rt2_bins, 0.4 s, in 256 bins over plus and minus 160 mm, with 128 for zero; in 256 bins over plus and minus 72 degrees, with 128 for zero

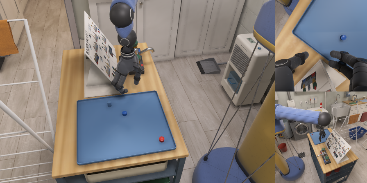R 639 -324 83, 0 0 -100, 89 45 0, 63, tips 0 -51 177, 15 35 164, -15 33 161. Camera 881 475 837, -24 -68 -69, -94 34 0

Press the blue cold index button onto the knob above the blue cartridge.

0 154 176 114 128 128 128 196 128 141 116 128 124 128 128 124 128
